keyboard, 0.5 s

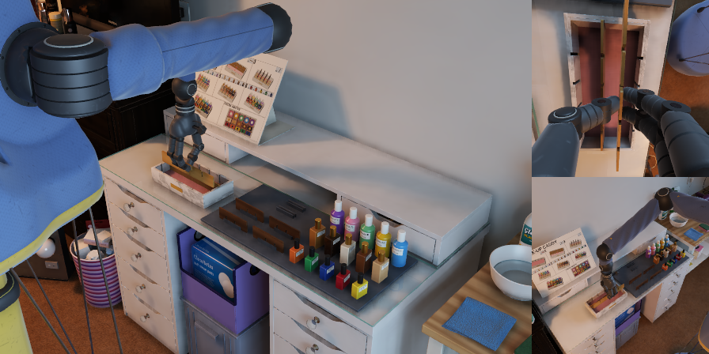R -265 1027 1808, -4 100 -4, -69 -5 -72, 0, tips 0 -10 175, 15 10 178, -15 11 177. Base. Camera 1136, -1 51 86, 100 1 0

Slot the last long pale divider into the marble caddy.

> a9 f6 w4
